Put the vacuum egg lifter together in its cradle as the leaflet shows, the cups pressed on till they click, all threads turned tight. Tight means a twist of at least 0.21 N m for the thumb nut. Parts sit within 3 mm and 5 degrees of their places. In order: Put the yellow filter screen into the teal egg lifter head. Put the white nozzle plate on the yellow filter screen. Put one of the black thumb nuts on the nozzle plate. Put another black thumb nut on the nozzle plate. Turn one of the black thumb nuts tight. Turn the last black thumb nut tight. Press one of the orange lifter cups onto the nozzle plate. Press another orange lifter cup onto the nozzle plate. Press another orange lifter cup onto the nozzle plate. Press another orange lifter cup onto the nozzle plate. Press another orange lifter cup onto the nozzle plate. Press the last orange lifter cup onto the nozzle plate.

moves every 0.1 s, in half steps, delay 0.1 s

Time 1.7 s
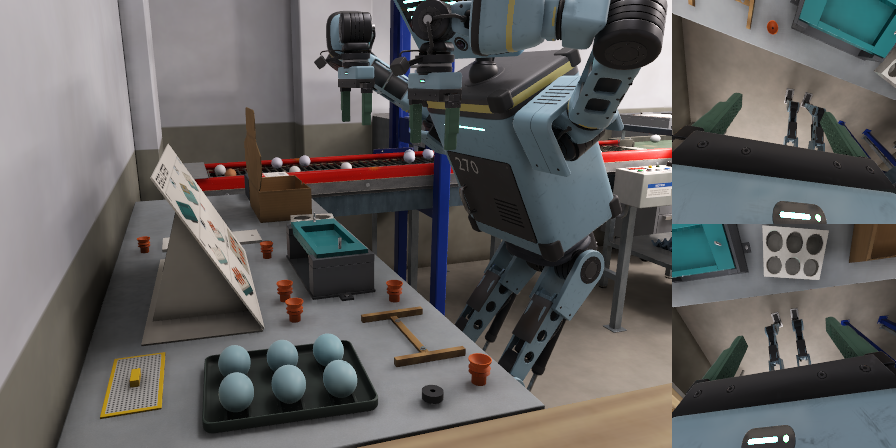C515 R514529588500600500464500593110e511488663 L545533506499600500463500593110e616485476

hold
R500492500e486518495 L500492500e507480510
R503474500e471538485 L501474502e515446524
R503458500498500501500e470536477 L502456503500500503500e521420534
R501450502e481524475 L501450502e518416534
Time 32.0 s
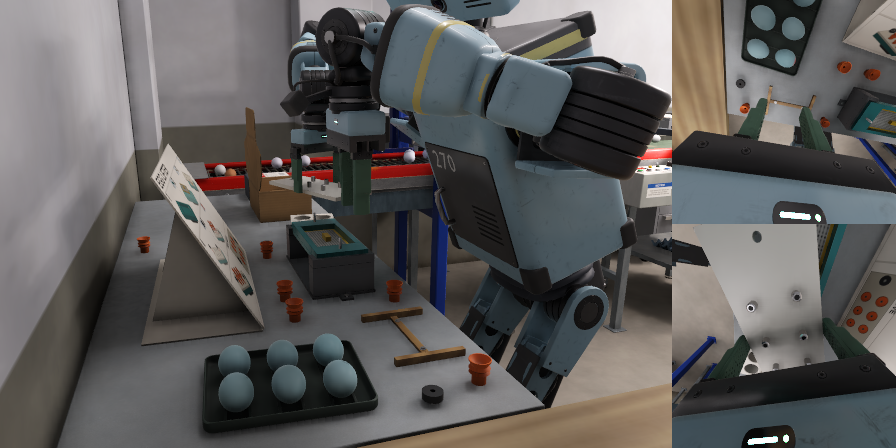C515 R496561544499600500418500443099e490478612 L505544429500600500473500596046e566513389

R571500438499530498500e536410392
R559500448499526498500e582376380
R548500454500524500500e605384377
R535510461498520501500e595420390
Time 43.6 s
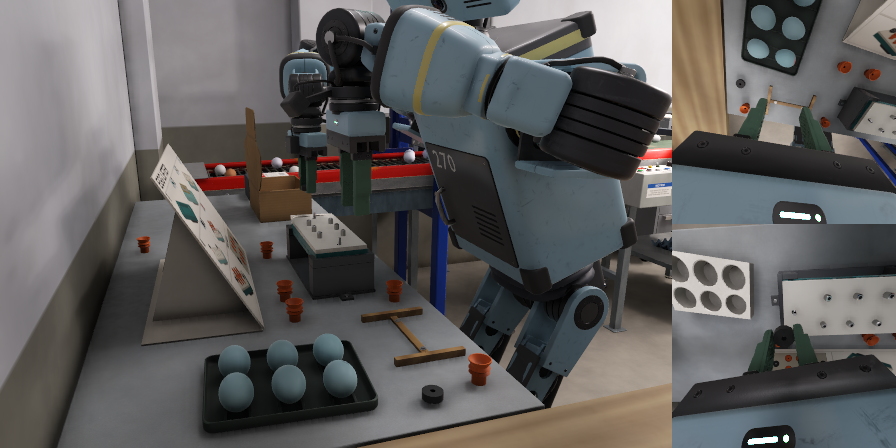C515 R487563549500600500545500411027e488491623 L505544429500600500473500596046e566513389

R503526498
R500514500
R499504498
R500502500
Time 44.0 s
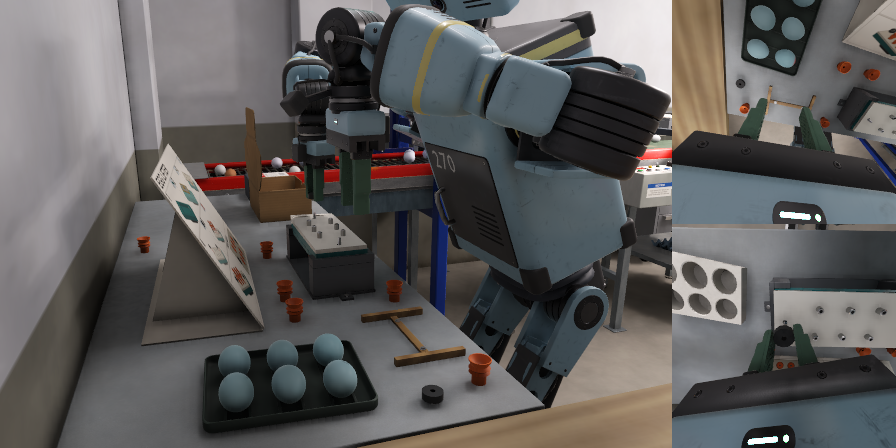C515 R489567547500600500548500412027e486493621 L505544430500600500473500596046e566513389

R500502500
hold
hold
hold
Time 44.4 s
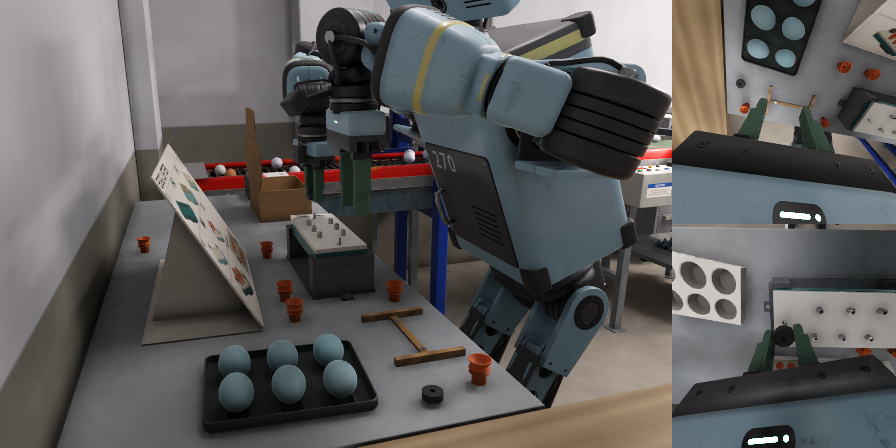C515 R489567547500600500548500412027e486493621 L505544429500600500473500596046e566513389

R499514498
R497528500
R497532500
R500526500
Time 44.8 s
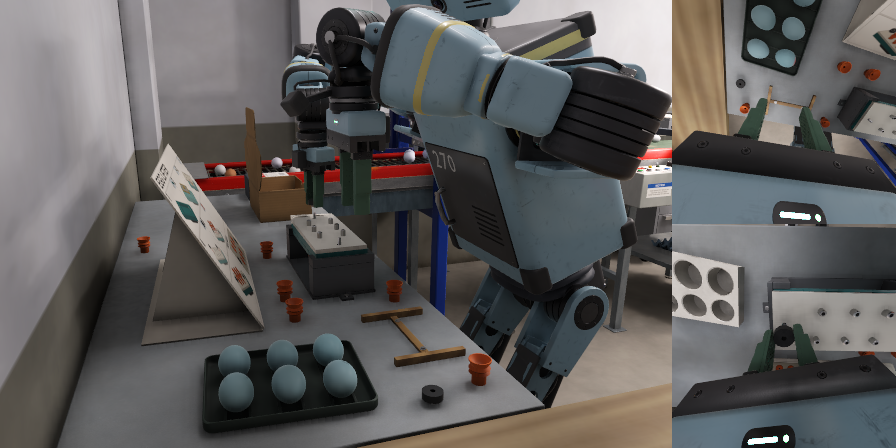C515 R488572547500600500548500412027e485496620 L505544429500600500473500596046e566513389

R500522500
R500520500
R500522500
R500528500499498498500
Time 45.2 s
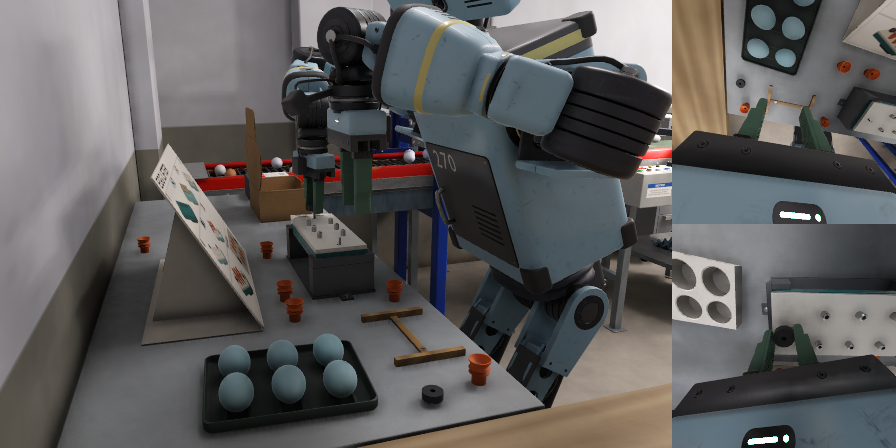C515 R488574547499600500548500412027e484497620 L506544430500600500473500596046e566513389

hold
hold
hold
hold
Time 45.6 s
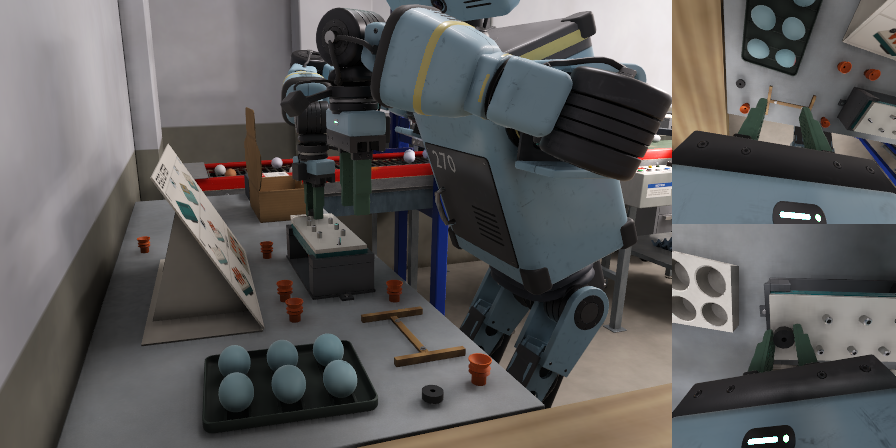C515 R488577546500600500549500413026e484498619 L505544429500600500473500596046e566513389

L512520489500500500497
L525542473
L539560458
L544570452
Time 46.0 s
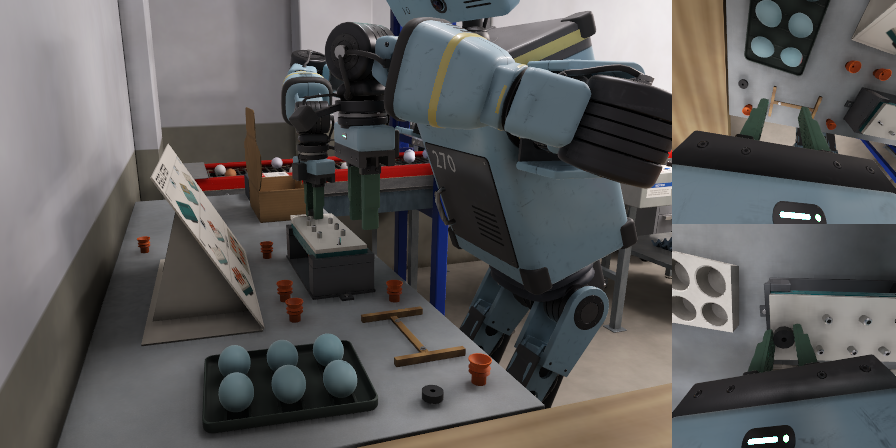C515 R488577546500600500549500413026e484498619 L509550426500600500473500596043e571515388

L546576448
L547576447
L547576447
L546578448
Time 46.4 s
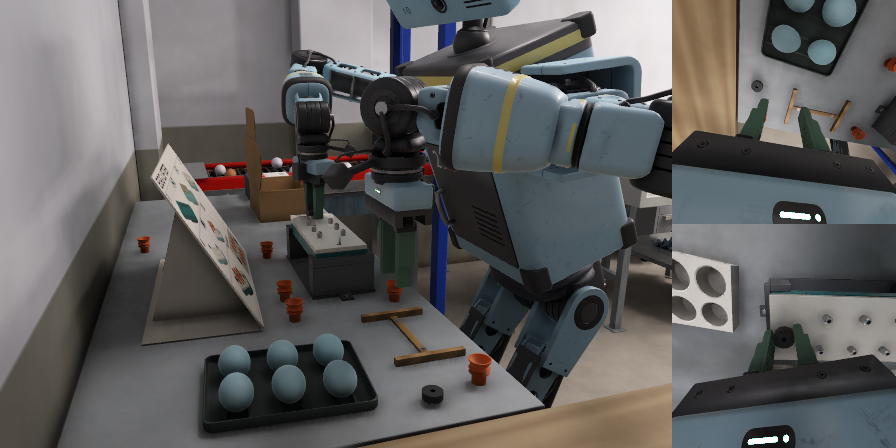C515 R488577546500600500549500413026e484498619 L520568413500600500473500596043e592521385

L542574453501500502500
L537572459
L523560475
L510546490
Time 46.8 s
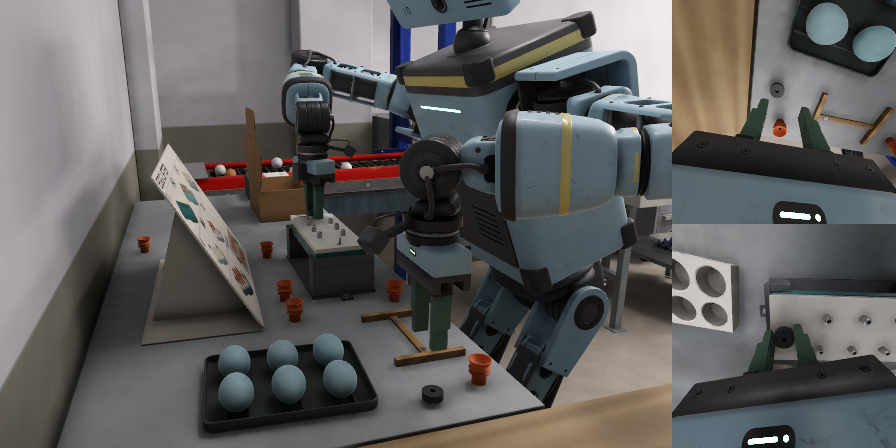C515 R488577546500600500549500413026e484498619 L528582404500600500473500596043e602521385

L502528499
L498514501
L497504500
hold
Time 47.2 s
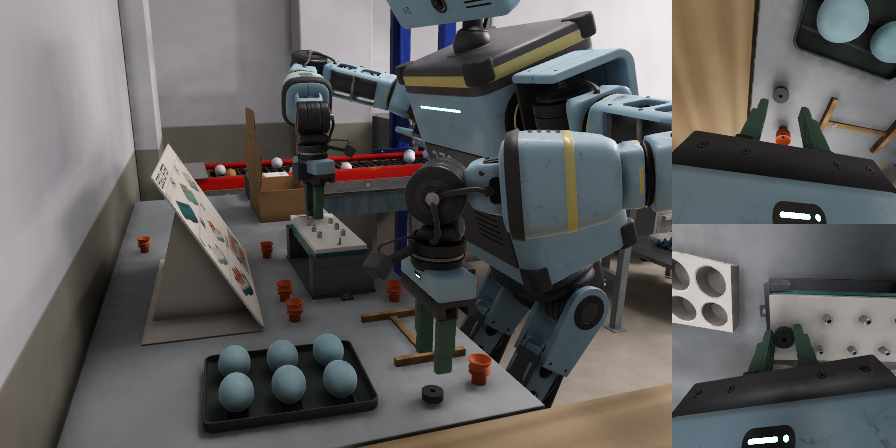C515 R488577546500600500549500413026e484498619 L528588404499600500473500596043e603522385

L500500500
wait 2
L500516497
L500532493
L500540493
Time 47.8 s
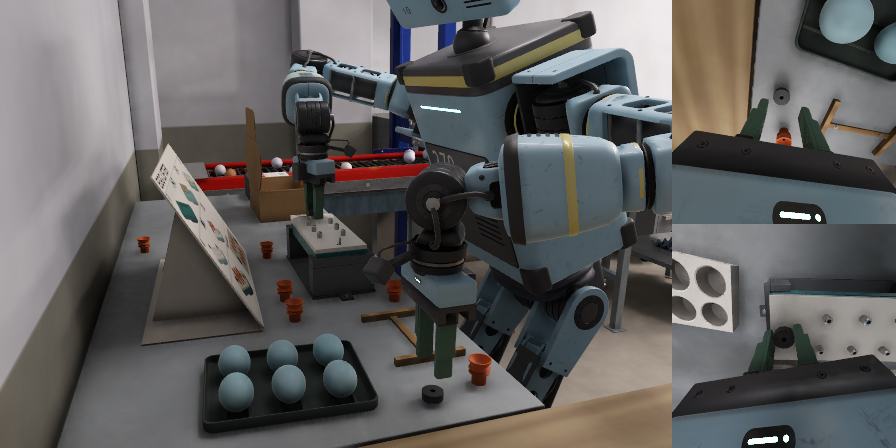C515 R488577546500600500549500413026e484498619 L528590403500600500473500596043e603522385

L500538497
L500534500
L500528500
L500520500
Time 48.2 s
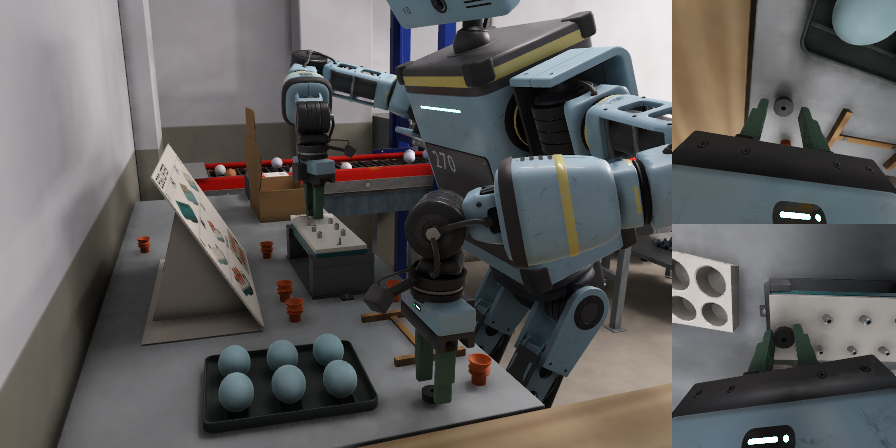C515 R488577546500600500549500413026e484498619 L528598402500600500473500596043e601524385

L500510500
hold
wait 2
L498500501500500500494
hold
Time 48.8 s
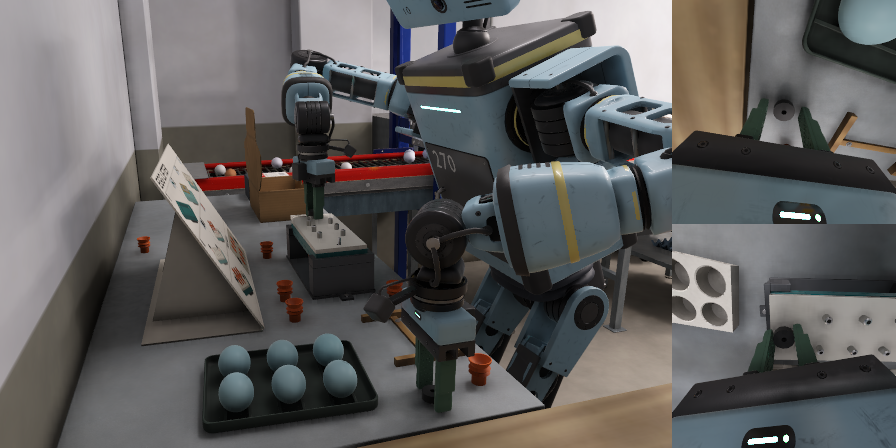C515 R488577546500600500549500413026e484498619 L529600402499600500473500596043e601524385

L498500501500500500494
hold
L500500500500500500494
hold
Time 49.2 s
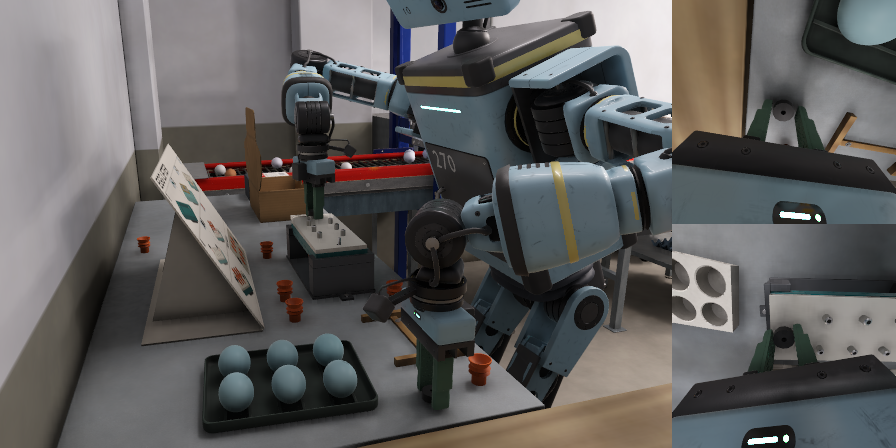C515 R488577546500600500549500413026e484498619 L528600402499600500473500596027e601524385

L500500500500500500494
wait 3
L500500500500500500494
hold
hold
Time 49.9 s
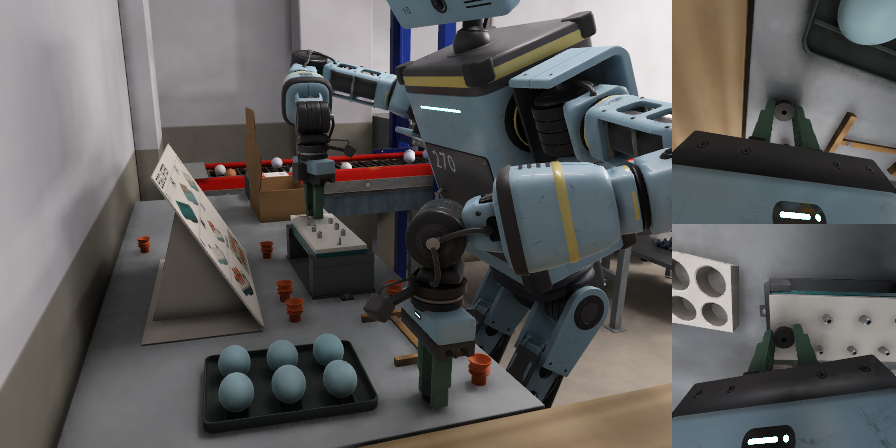C515 R488577546500600500549500413026e484498619 L528600402499600500473500596025e601524385

L498474501
L498450504500502500500
L495444516500514500500
L490450533499526498500
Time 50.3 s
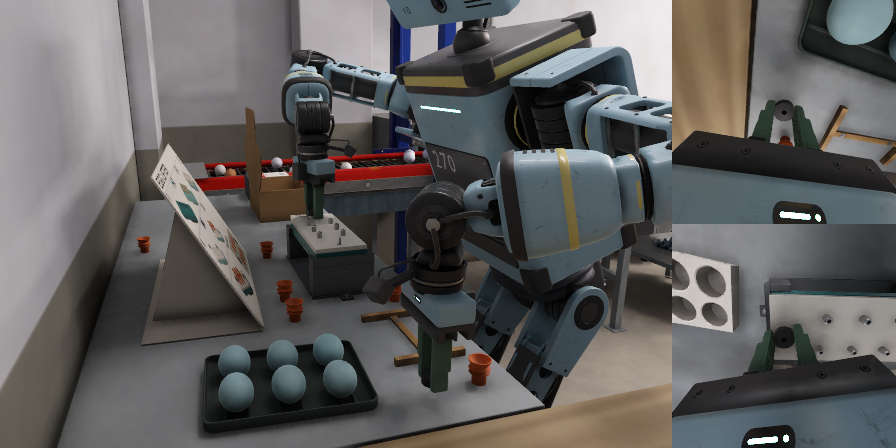C515 R488577546500600500549500413026e484498619 L528593403499600500475500597025e602523385

L482458549500532500500
L480466560500536500500e465498497
L481472565500538500500
L480474566500538500500
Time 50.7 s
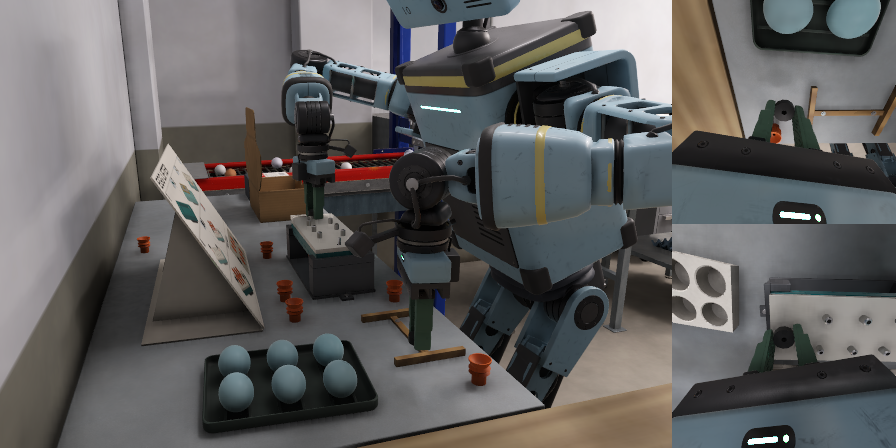C515 R488577546500600500549500413026e484498619 L524584416499600500503500600025e595523385

L478478567502538499500
L477478565502536499500
L480480566500536500500
L480480566500538500500
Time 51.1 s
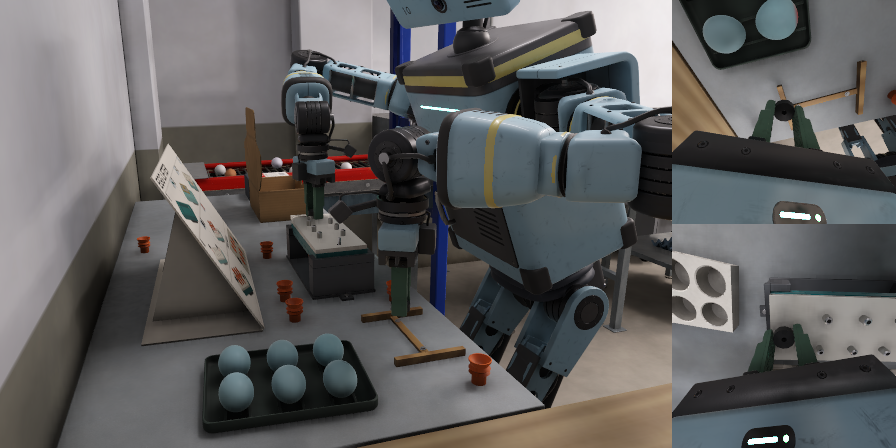C515 R488577546500600500549500413026e484498619 L520580428500600500527500596025e586524385

L478480567500538500500e434496510
L480480566500536500500
L479480569500536500500
L479480569501538502500
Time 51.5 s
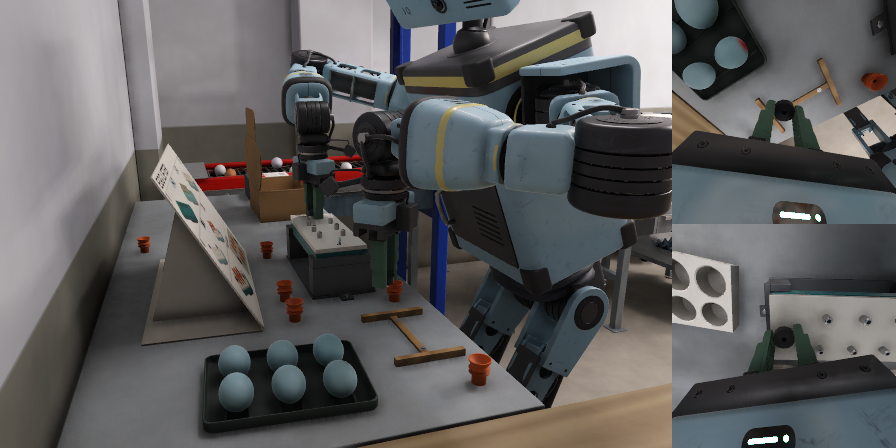C515 R488577546500600500549500413026e484499619 L515575445500600500556500583025e568524389

L478480567501538502500
L478480567502538499500
L480482566502536499500
L481482567500536500500
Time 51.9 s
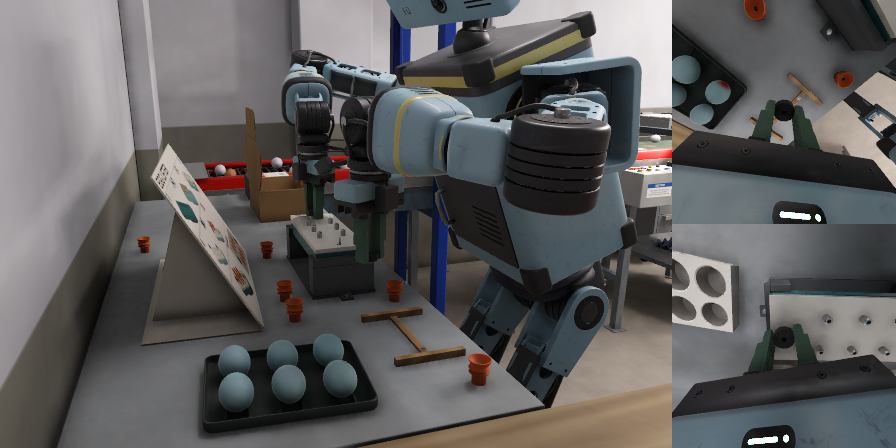C515 R488577546500600500549500413026e484498619 L511570459500600501577500564025e553524395

L479482569500538500500e433488541
L479482569500538500500e435484544
L481482567500538500500
L481482567501536502500
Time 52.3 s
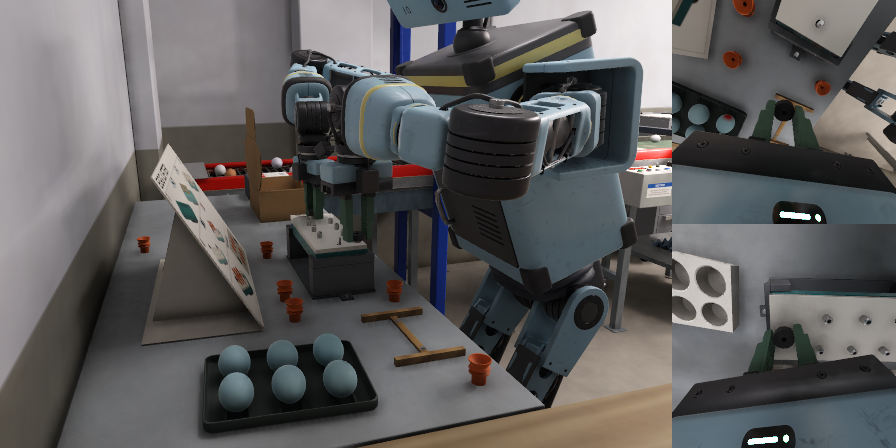C515 R488577546500600500549500413026e484498619 L507567472500600500590500543025e542521402

L479482569501538502500
L481484567500538500500
L481486567500536500500
L482492566500534500500
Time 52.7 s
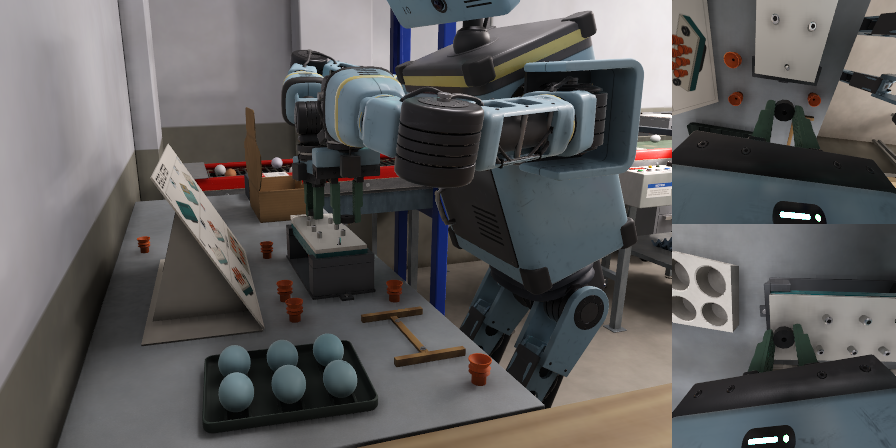C515 R488577546500600500549500413026e484498619 L502563489500600500599500513025e527520417

L487510550501526502500
L492524529501518502500
L496520511
L500510503
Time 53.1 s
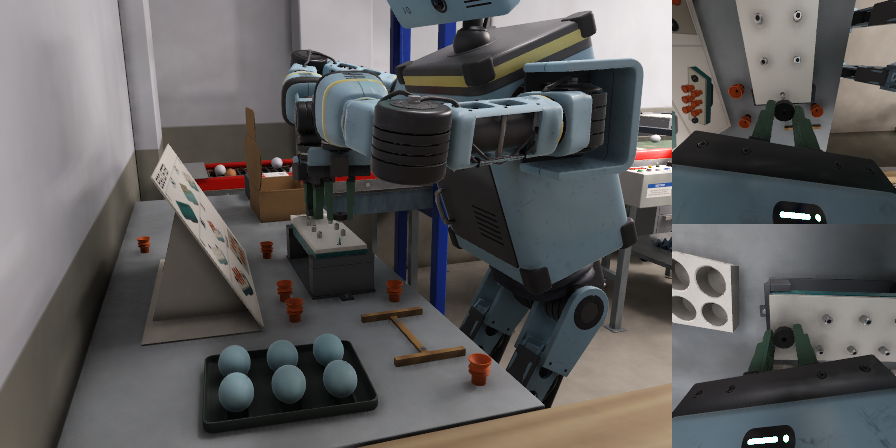C515 R488577546500600500549500413026e484498619 L500566496500600501600500498025e522521423

L500506500500500500500
hold
hold
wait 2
L498514501
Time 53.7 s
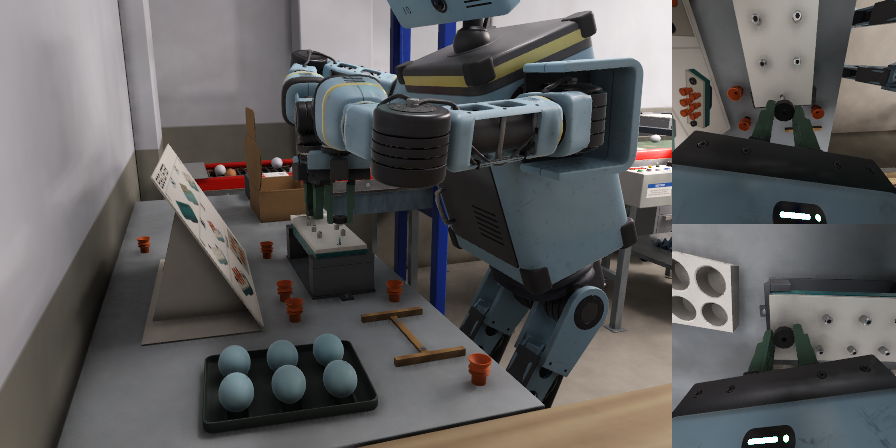C515 R488577546500600500549500413026e484498619 L501567496500600501600500498025e523522423

L496528501
L496532501
L497526500
L500522500e502504499
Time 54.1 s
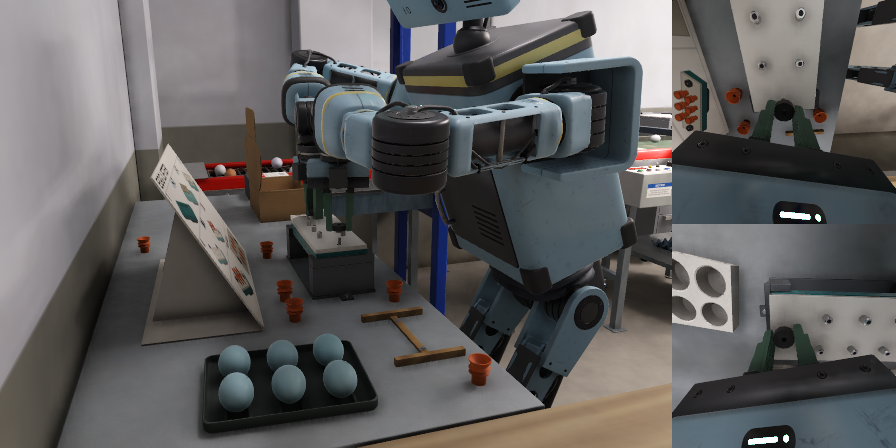C515 R488577546500600500549500413026e484498619 L500571496500600501600500498025e523524423

L500518500
L500522500
L500528500
L500530500
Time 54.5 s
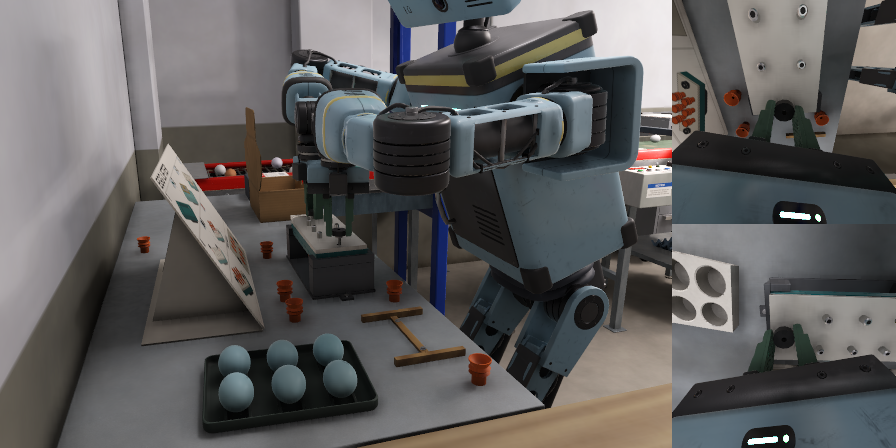C515 R488577546500600499549500413026e484498619 L500573496499600501600501498025e523525423

hold
hold
hold
R500504503500546500490e502492499 L498510501500546500490
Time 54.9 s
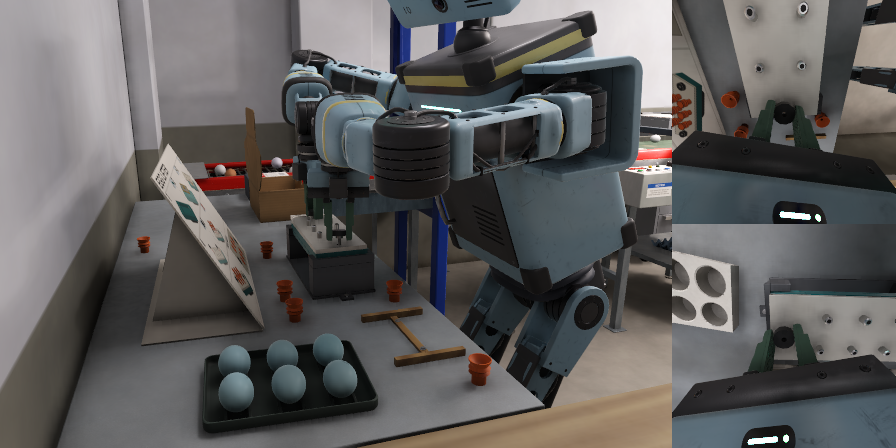C515 R488577546500600500549500413026e484498619 L500576496500600500600500498025e523527422

R498504501500592500500 L500500503500592500500
R498504501502610499500 L500500503500610500500
R498504501499614498500e501496494 L500500503501614502500
R498504501499614498500 L500500503501614502500
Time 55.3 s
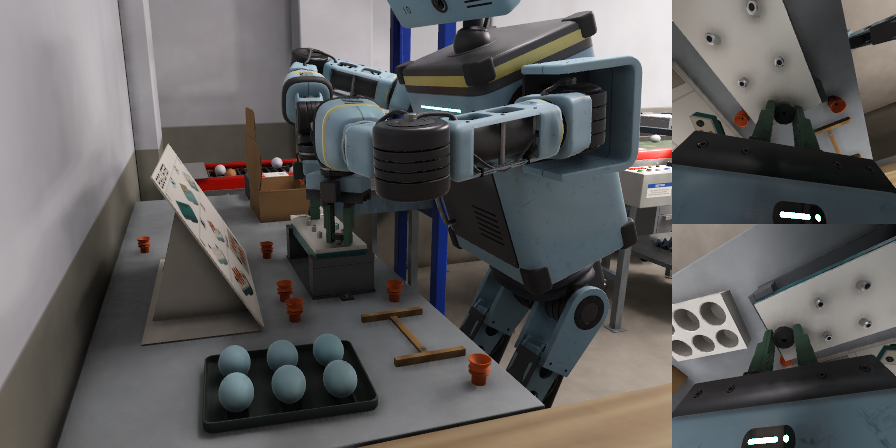C515 R488577546500600500488500401026e484497619 L500577496500600501580500439025e523526422

R498504501500612500500e501492494 L500500503500612503500
R498504501500614500500 L500500503500614503500
R498504501499606498500e502490496 L500500503501606502500
R498504501499568498500 L500500503500566500500
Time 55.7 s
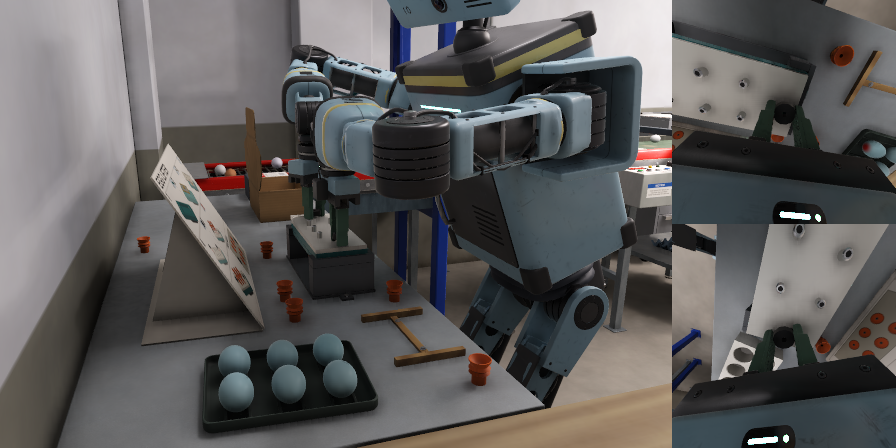C515 R488577546500600500419500441026e484495618 L500577496500600501509501400025e523525422

R498504501500528500500 L500500503501526502500
R498504501500506500500
L500500503501500502500
R498504501500500500510 L500500503500498500511
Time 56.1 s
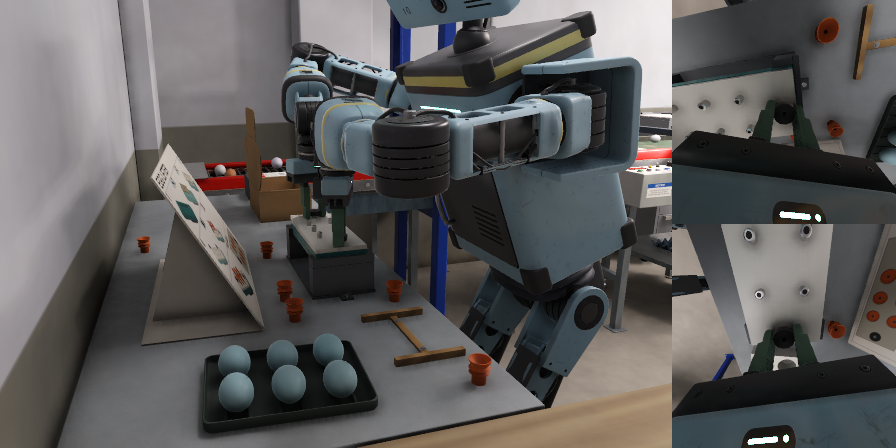C515 R488577546500600500409500459026e484494618 L500577496500600501489501401025e523525422

hold
R498504501500492500500 L498500501501490502500e500492500
R500500500500454500500 L500500500498454501500
R500498500500416500500 L500500500500416500500
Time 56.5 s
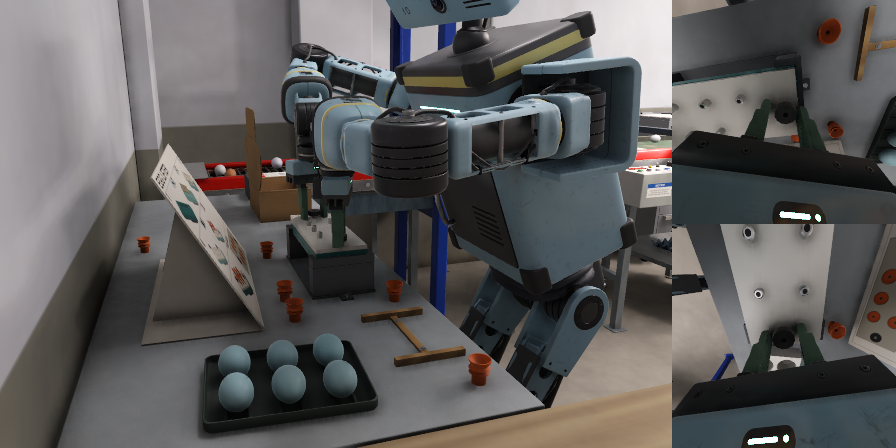C515 R488578546500600500411500454036e484495618 L500577496500600501496501400036e523524423

R500498500500398500500 L500500500500398500500
R500500500500394500500e499504506 L499500498500392500500
R500500500500394500500 L500500500499394498500
R500500500501392502500 L500500500499392498500
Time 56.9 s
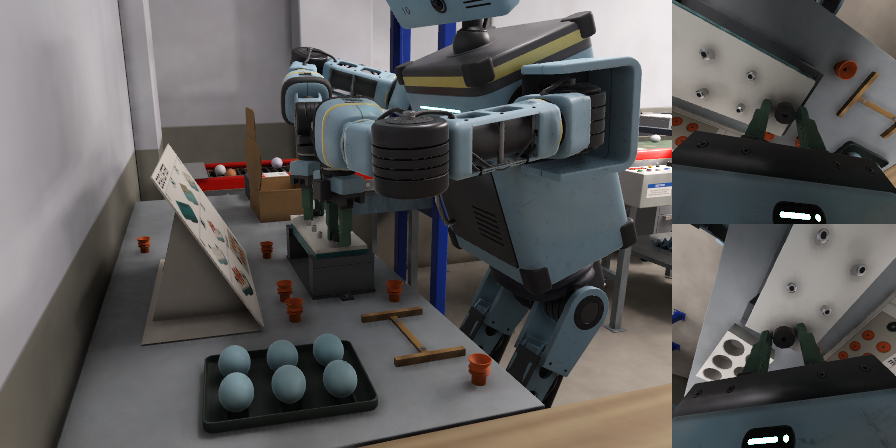C515 R488577546501600500457500410036e484497619 L500577496500600501557501418036e523526422

R500500500501394502500e498504501 L500502500500394500500e500500500
R500500500500392500500 L500502500500394500500
R502500499500394500500 L500500500500394500500
R500502500500394500500e500502503 L500500500499392498500
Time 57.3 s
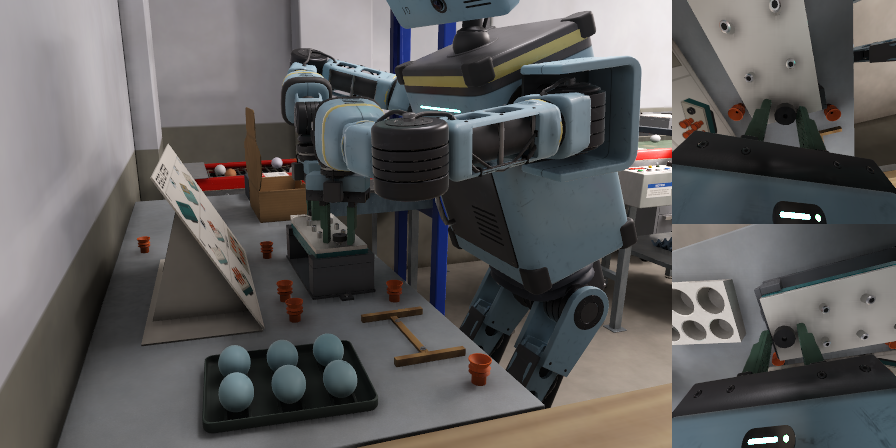C515 R488577546500600500535500406036e484498619 L500577496500600501599501483036e523526423

R500500500500394500500 L500500500500394497500
R500498500500394500500 L500500500502394499500e502502499
R500500500500392500500 L500500500500394500500
R500500500500394500500 L500500500500394500500
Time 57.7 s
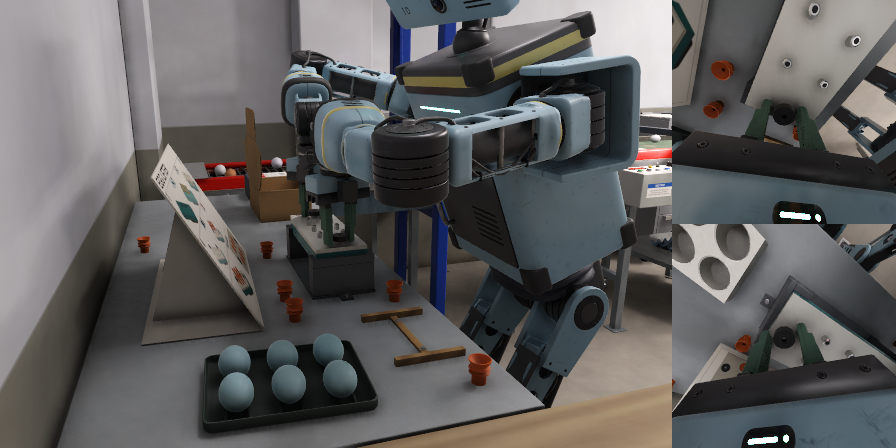C515 R488577546500600500591500459036e483499619 L500577496500600501581499559036e523528423

R500500500500394500500e500504503 L500500500499394498500
R500500500500392500500 L500500500499392498500
R500500500500394500500 L501500502500394500500
R500502500500394500500e498504501 L500502500500394500500e500506500
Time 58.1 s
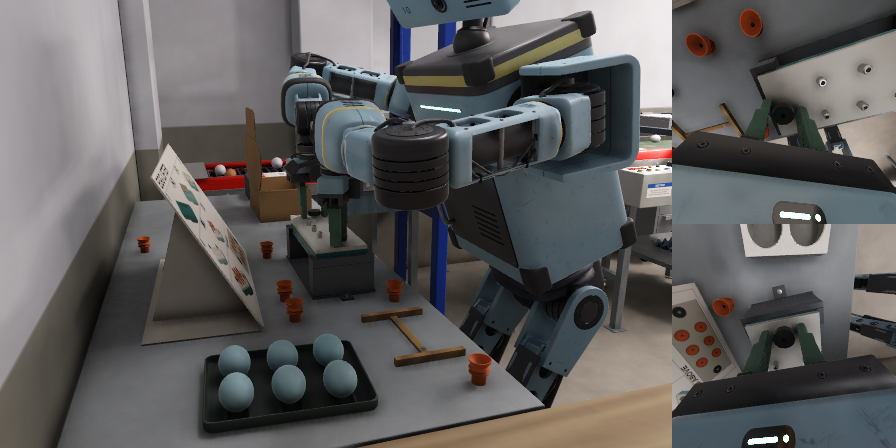C515 R488577546500600500589500545036e483501620 L500577496500600501506500600036e523530423

R500500500500392500500 L500500500500392500500
R500498500500394500500 L500500500500394500500
R500498500500394500500e500502500 L500498500502394499500
R500500500501394502464 L500500500500394497464
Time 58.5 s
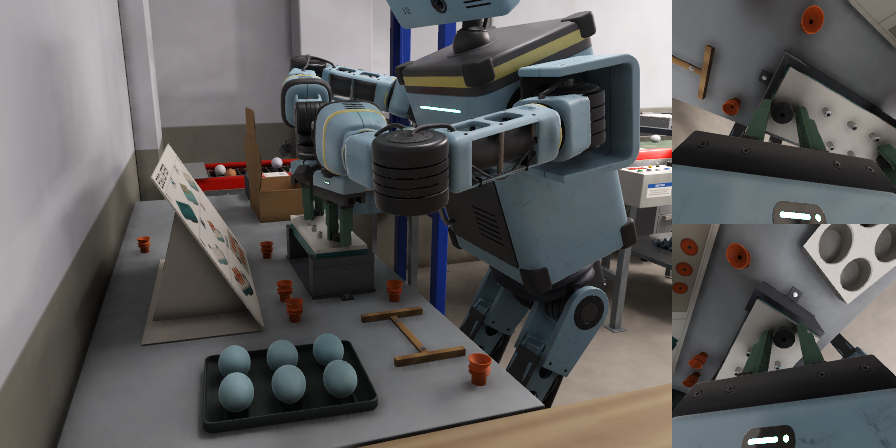C515 R488577546500600500530500595036e483502620 L500577496500600501433499574036e523531423

R500500500501394502500 L500500500499394498500e500502500
R500502500500406500500 L500500500500406500500
R500500500499480498500 L498500501500478500500
R500500500500560500500e500492497 L498500501500560500500
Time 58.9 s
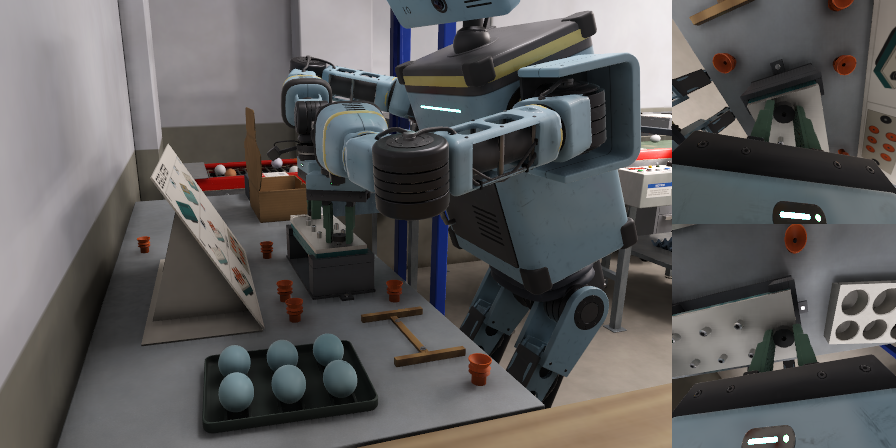C515 R488577546500600500466500594026e483502620 L500576496500600501402500518027e523532423

R500500500500600500500 L498500501501600502500
R500502500499606498500 L498500501501608502500
R500500500499608498500e501494502 L498500501501608502500
R501500502500606500500 L498500501501606502500e499488498
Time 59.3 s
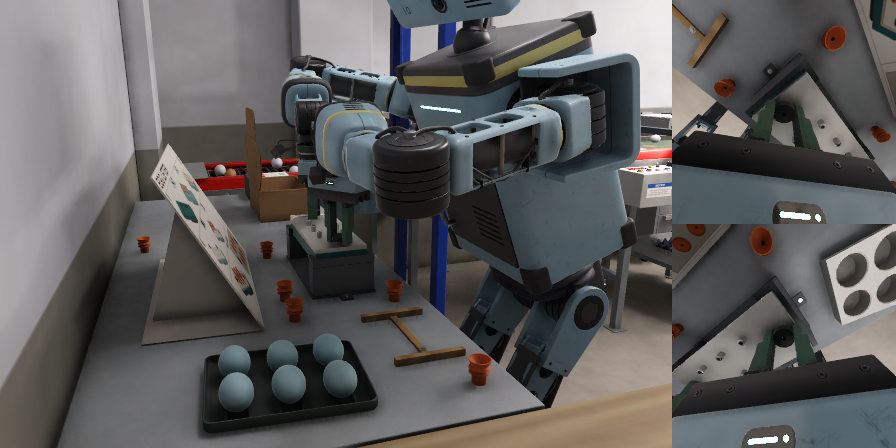C515 R488577546500600500524500597026e483502620 L500577496500600501428500570026e523531423

R501500502500606500500 L497500502501608502500
R500500503500608500500 L497502502501610502500
R500502503500608500500e500496497 L497502502501610502500
R500502503500608500500 L498502504501608502500e500490497
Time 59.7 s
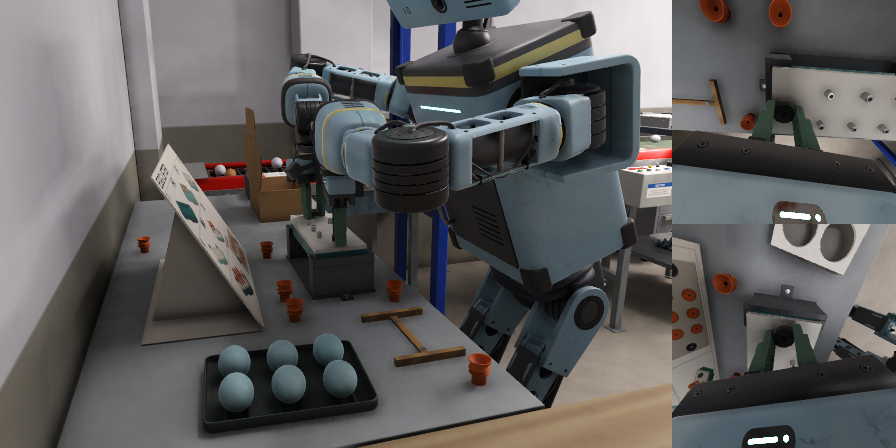C515 R488577546500600500591500542026e483500619 L500577496500600500509500600026e523529423

R501502502500606500500 L498502504501608502500
R501502502500606500500 L498502504503608500500
R501502502499608498500e502492499 L498502504503610500500
R501502502499608498500 L498502504503608500500
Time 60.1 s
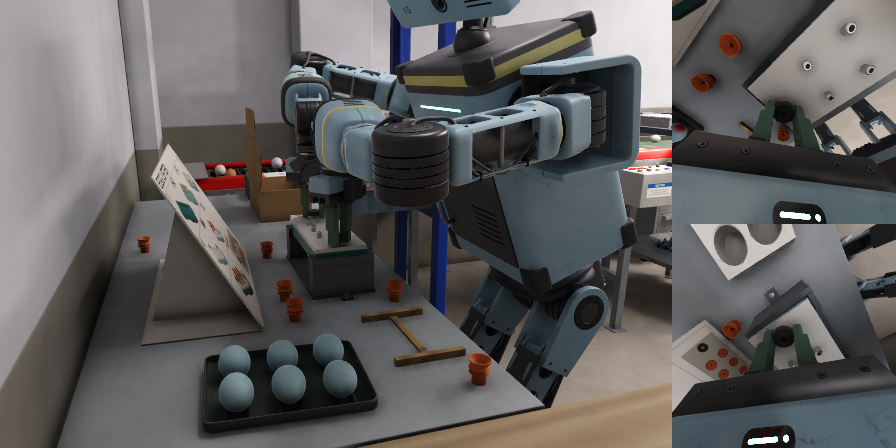C515 R488577546500600500597500475026e483499619 L500577496500600500570500571025e523528423

R501502502500606500500 L498502504501608502500
R501502502500606500500 L498502504501608502500e500490500
R501502502499608498500 L500502503501608502500
R501502502499608498500e502492496 L500502503501608502500
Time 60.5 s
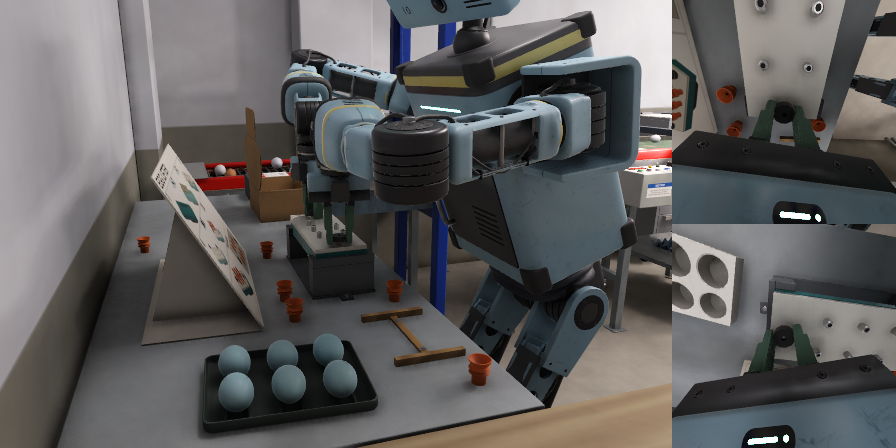C515 R488577546500600500550500413026e483498619 L500577496500600500600500500025e523527423

R501502502500606500500 L500502503503608500500
R501502502500608500500 L500502503503610500500
R501502502498606501500e502492503 L500502503501608502500
R501502502498606501500 L500502503501608502500
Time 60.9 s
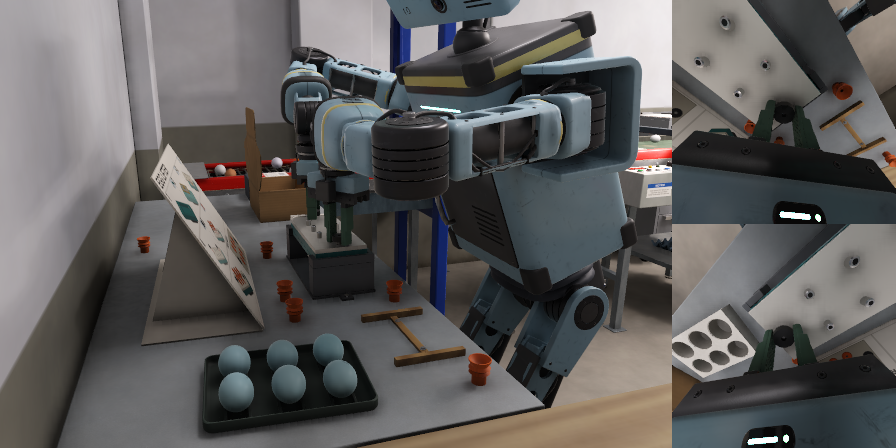C515 R488577546500600500473500404025e484497618 L500577496500600500570500428025e523526423

R501502502499606498500e503490500 L500502503503608500500
R501502502499600498500 L500502503503600500500
R501502502500564500500 L500502503503564500500
hold
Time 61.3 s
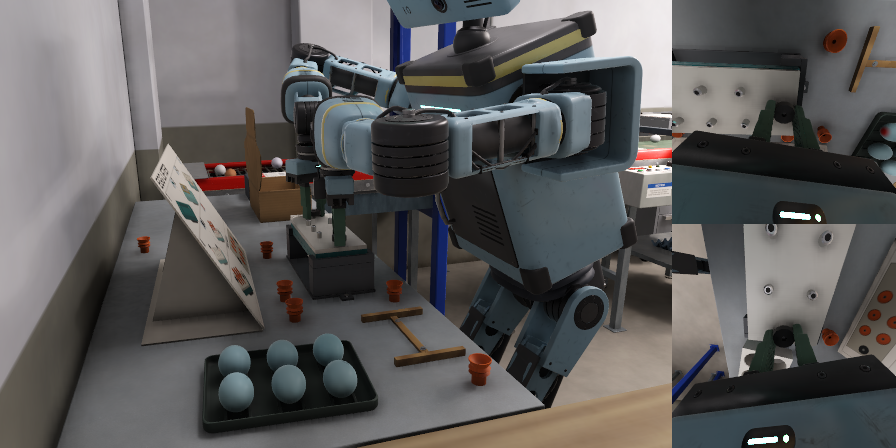C515 R488577546500600500413500450025e484495618 L500577496500600500500500400025e523525423

R501502502500504500500
hold
hold
R500502500500498500510 L500502503503500500511
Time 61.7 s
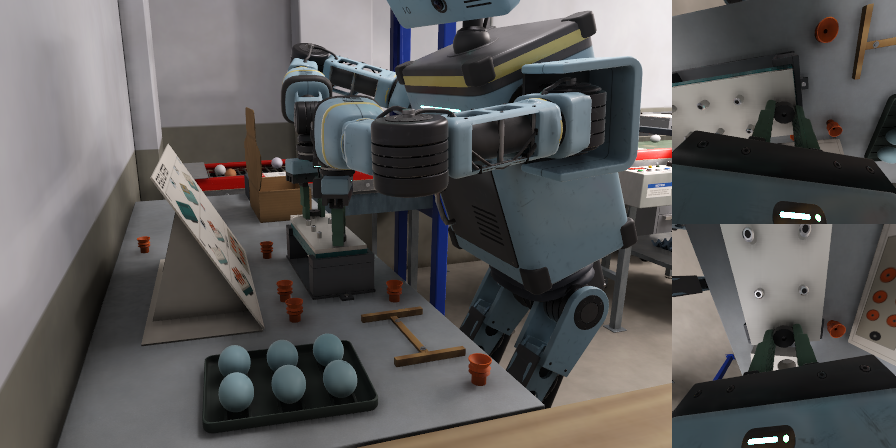C515 R488577546500600500408500460025e484495618 L500577496500600500489500401025e523525423

R500502500500490500500 L500502503503492500500
R500500500500452500500 L501502502502454499500e500496497
R500498500500414500500 L500498500502414499500
R500500500500396500500e499504506 L500498500500396500500
